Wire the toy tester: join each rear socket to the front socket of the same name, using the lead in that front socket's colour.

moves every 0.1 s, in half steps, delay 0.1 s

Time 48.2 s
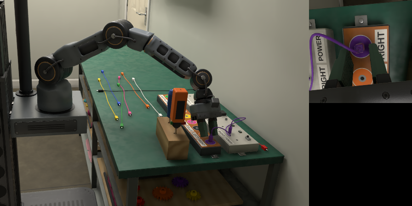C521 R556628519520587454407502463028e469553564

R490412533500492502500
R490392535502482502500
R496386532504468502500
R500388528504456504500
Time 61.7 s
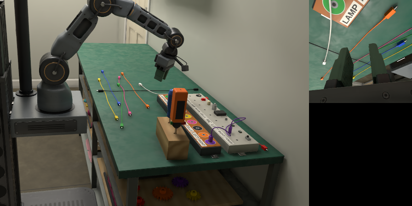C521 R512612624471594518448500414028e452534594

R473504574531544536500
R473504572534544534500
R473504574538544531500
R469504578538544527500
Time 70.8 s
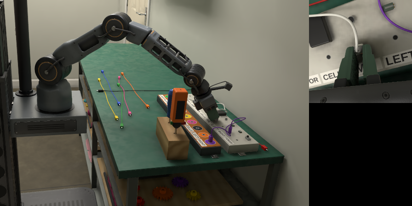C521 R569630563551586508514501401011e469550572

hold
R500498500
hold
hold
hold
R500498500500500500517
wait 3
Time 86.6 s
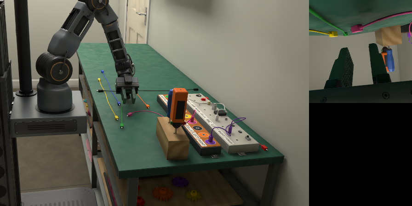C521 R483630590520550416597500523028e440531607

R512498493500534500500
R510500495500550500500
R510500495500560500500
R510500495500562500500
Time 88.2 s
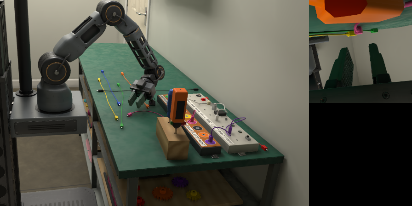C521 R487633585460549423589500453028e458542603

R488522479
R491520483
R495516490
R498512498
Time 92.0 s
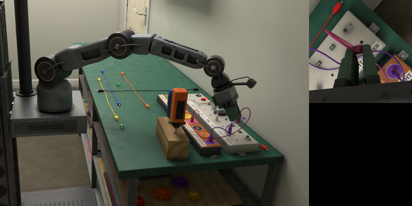C521 R580618524547586478459499409011e476567560

R504552502502500504500
R500526502
hold
hold
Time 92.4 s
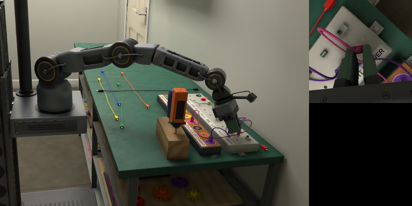C521 R580625524545587479459499409011e477571560

hold
R500506500
R498510500502500500500
R498510500
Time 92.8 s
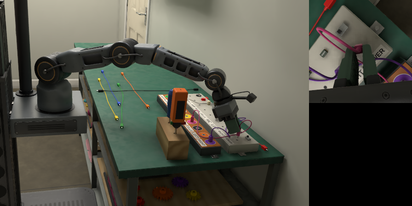C521 R580626524545587479459500409011e478571560

R500508500
R500510500
R500512500
R500514500
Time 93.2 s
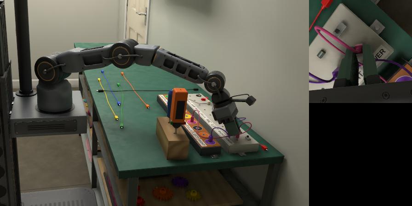C521 R580628524546587479459500409011e478571559

R500518500
R500526500
R500532500
R500532500
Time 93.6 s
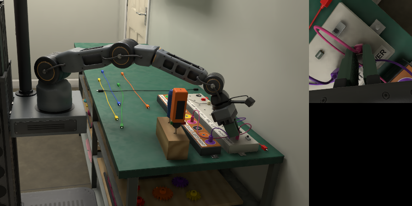C521 R580630524547586479459500409011e478572559

hold
R500512500
R500502502
R500498502
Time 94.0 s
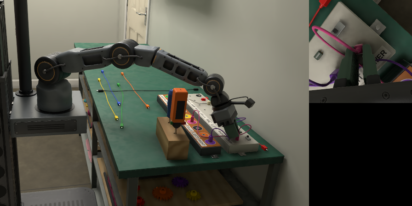C521 R580630524546586479459500409011e478572559

hold
hold
R498498500500500500517
hold
hold
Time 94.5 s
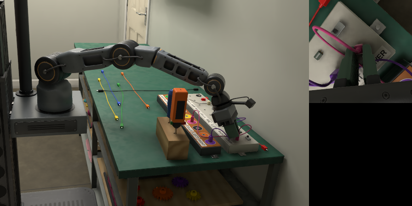C521 R580630524545587479459500409011e478572559

hold
R500500500
hold
R496490502
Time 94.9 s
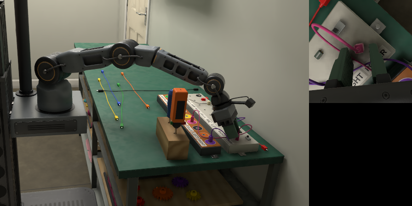C521 R580630524545587480459500409028e478572559

R488470505
R473444516
R456420529500498504500
R439424546503496508500
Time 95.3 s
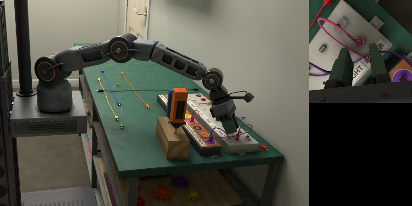C521 R576621527545587480459500409028e472559562

R424452565507494512500
R414478582509492519500
R408494593510490525500
R410506594510488531500
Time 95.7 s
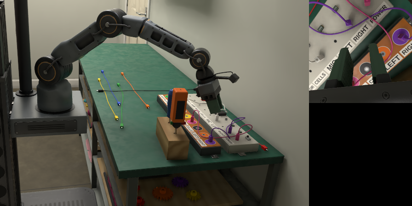C521 R559612542537592486464500407028e460541569

R408508595513484539500
R408508595513482543500
R410510594511482543500
R409510599511482545500
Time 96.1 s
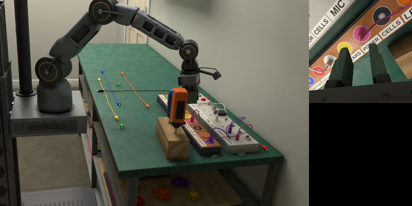C521 R540613562511599497475500403028e455535576

R409510597509482545500
R410510594507482546500
R411510596505480546500
R409510599505480546500
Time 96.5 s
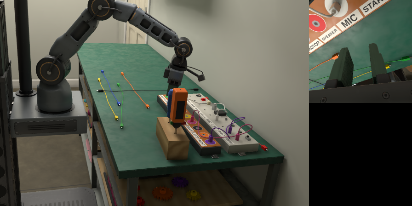C521 R520616583479598502489499401028e453533583

R409510599503482546500
R411510596501484544500
R411512596499482546500
R411512596497482546500
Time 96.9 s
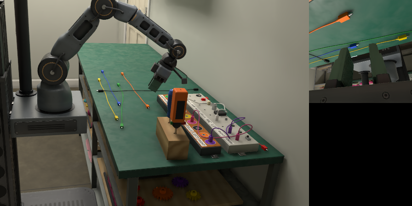C521 R501618604449586498503499400028e453535592

R411512596497482544500
R411510596497484542500
R409510597495486538500
R409514597494488532500
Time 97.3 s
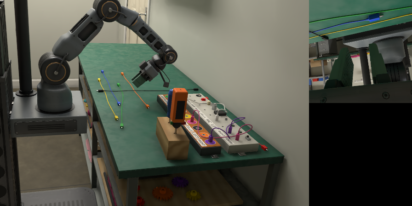C521 R481620625425565487516500401028e455539605

R406516595496490526500
R410522586497492518500
R417532572497496510500
R433536551498500506500
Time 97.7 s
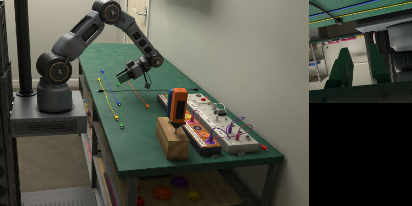C521 R461624645417552479524500403028e451543617

R456532525
R477524510
hold
hold
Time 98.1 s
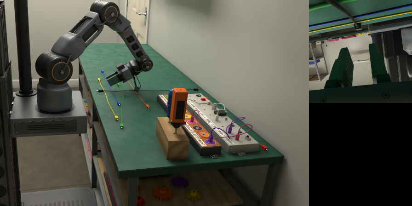C521 R453630650416550479524500403028e450545621

hold
hold
R490508497500498500500
R479518493
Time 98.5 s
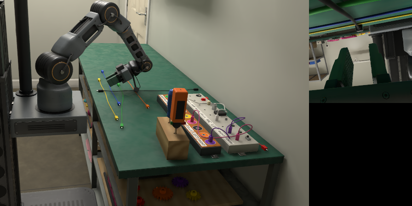C521 R452631649416550479524500403028e450545621

R475524492502498500500
R473524490
R475522492
R480520495
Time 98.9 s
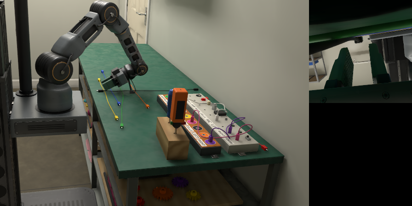C521 R446636648416550479525501403028e449545622

R490516497
R498512498
R500506500
R500504500
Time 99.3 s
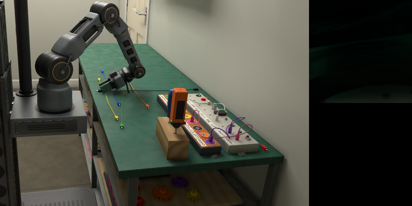C521 R445638647416550479525500403028e450546623

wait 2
R500498500
R500494500500500500472
R500492500
R500496500
hold
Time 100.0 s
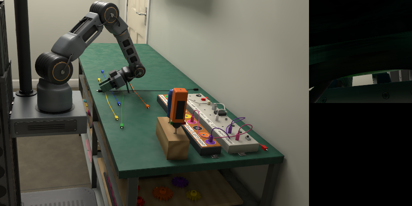C521 R445637647416550479525500403021e449545622

hold
hold
hold
hold
R506480498
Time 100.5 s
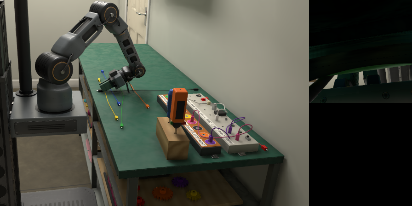C521 R445637647416550479525500403011e449545622

R516456495
R543434485502500494500
R572424473503500490500
R594426463505500482500
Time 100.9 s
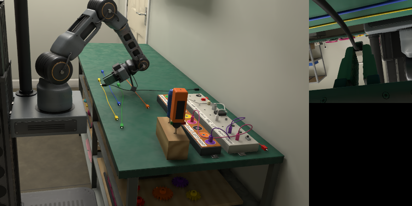C521 R454624644418554480525501403011e447539615

R603438457506502474500
R607450450508502465500
R608458444509502459500
R610466442511502453500
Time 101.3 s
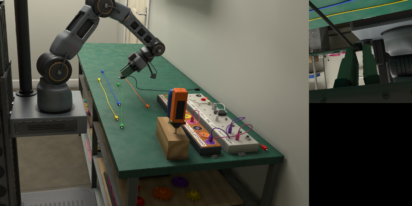C521 R477612633433573485523501403011e447533604

R612472440510504449500
R612478436510504449500
R614482434510502449500
R614488432510502449500
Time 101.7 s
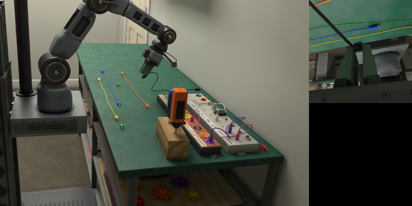C521 R502607619464593493520501402011e445530595

R610492432508504449500
R609494428508504449500
R611496428508504449500
R609500430508504449500
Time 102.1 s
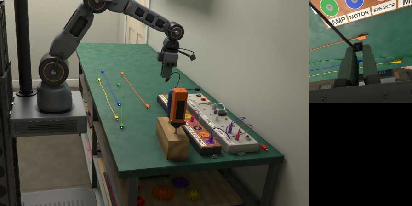C521 R522605606496600500517501402011e445529590

R609504428508504447500
R609506426508502449500
R609510426507502455500
R605522428505504464500
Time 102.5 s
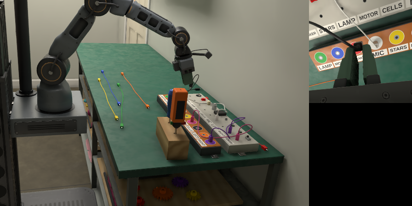C521 R548606588535594506515501401011e451532583

R597540431504502472500
R567568451503502482500
R534586474501502488500
R513574491
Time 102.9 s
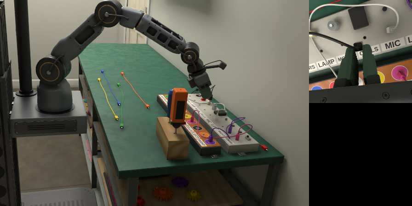C521 R563619577548587507514501401011e461541578

R504552498
R500526500
R498510502
hold
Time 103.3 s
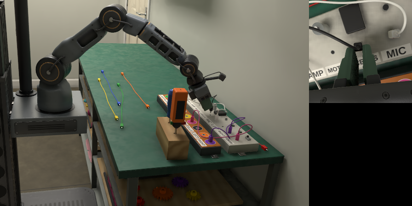C521 R564626576549587507513501401011e464543578

hold
hold
R502504500502500498500
R502506498
R502508498
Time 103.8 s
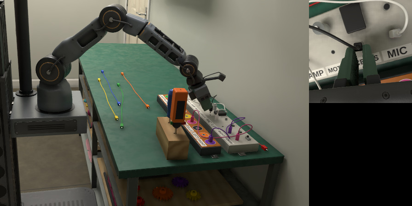C521 R564626577550586508513501401011e464543578

R500508500
R500510500
R500512500
R500514500
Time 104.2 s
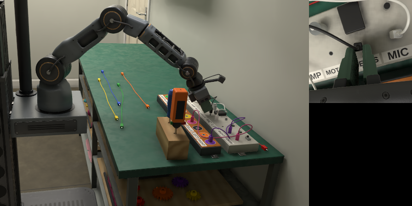C521 R564628576550586508513501401011e465544578

R500516500
R500524500
R500530500
R500526500
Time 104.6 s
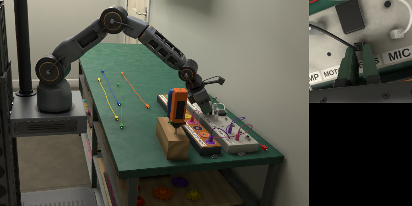C521 R564630576551586508513501401011e466545578

R500520500
R500510500
R500500500
R500496500
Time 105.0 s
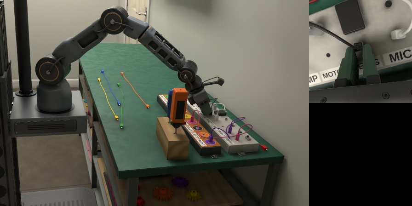C521 R564630576551586508513501401011e465545578

hold
hold
R500498500500500500517
hold
hold
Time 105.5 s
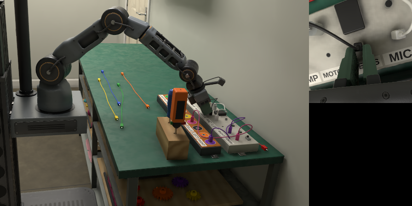C521 R564630576550587508513501401011e466545578

hold
hold
hold
R494490498502500498500
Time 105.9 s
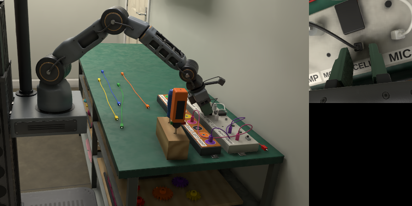C521 R564630576550586508513501401028e466545578

R486470499
R476442500502504496500
R466414504507510491500
R468410524519518491500
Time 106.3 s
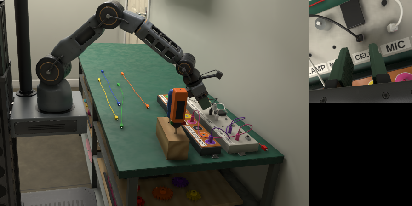C521 R559618577554584509510504401028e457537578

R480426554532524494500
R493450575540530499500
R499472576546534503500
R503486572549536507500
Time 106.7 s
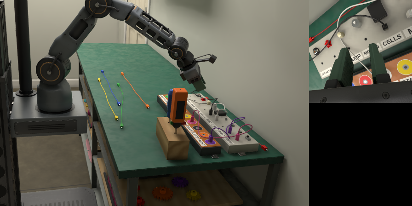C521 R557606590558579519489532406028e450531581

R505494572551536510500
R505498570549534513500
R505502570549534515500
R505502570549534517500
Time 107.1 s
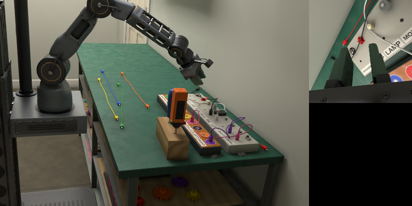C521 R558605606558574533462561430028e451532584

R505504570549534519500
R503506570548534521500
R503508568548532523500
R505508568548532523500
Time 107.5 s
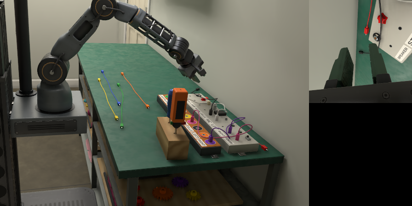C521 R558607621557569545438572469028e454535588

R505510568546532525500
R505512568544530525500
R505514566544530527500
R505514566546530529500
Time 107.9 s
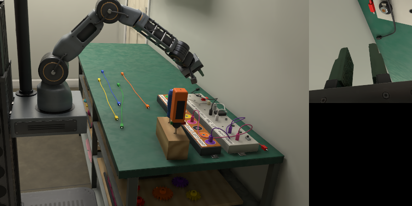C521 R560609636556563554422561509028e458539593

R503518568546530531500
R503518568544530531500
R505522568542528533500
R505528574542526533500
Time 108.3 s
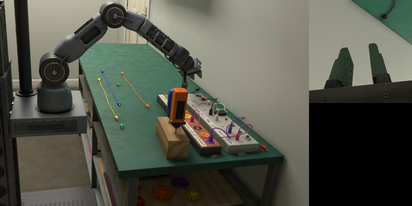C521 R560613651554557562416532544028e462544599

R506538580538522531500
R508548584532516526500
R514556579523510516500
R514554559513504509500
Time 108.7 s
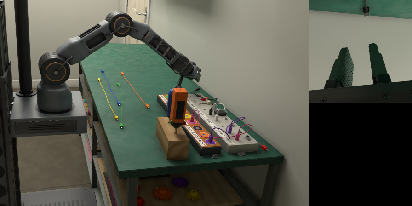C521 R562623669552551569419502559028e468556607

R511544537
R507524518502498500500
hold
R502502498
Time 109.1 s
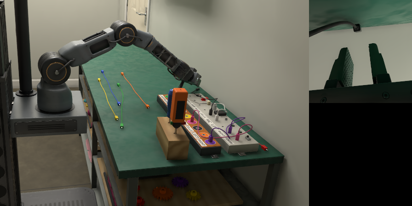C521 R564630674551550570419499559028e471563610

R500500498
hold
R502504504
R509512509498500498500
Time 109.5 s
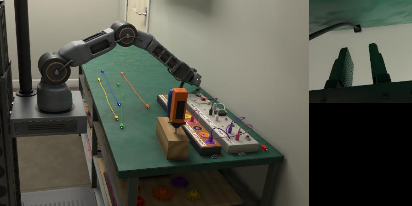C521 R564630674551550570419499559028e471563610

R513520515
R513524519
R513522519500502500500
R513520517
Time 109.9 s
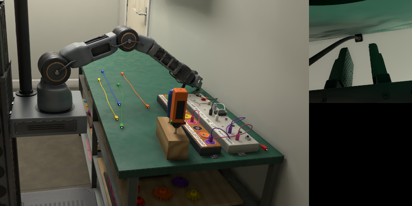C521 R567635678551550569420500559028e473570612

R509518511
R504516504
R500510500
hold
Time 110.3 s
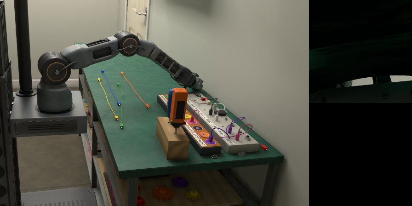C521 R568638680552550569420500560028e474574613

hold
hold
R500506500498500500472
hold
hold
